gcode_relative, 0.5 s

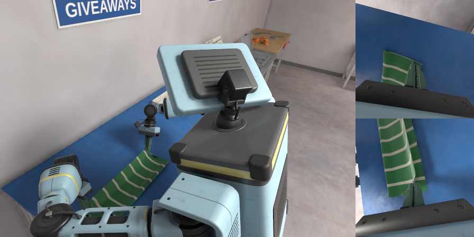R 507 -217 859, -22 43 -88, 97 1 -23, 2. L 505 213 859, -24 0 -97, 97 5 -24, 2. Base. Camera -49 547 1694, 38 -74 -56, -86 -50 8

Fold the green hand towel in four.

T1 G91 G1 X11.9 Y-0.3 Z-22.0 A0.3 B1.2 C-0.1 S0.0
T2 G91 G1 X12.8 Y-0.2 Z-21.9 A-0.3 B1.0 C0.0 S0.2
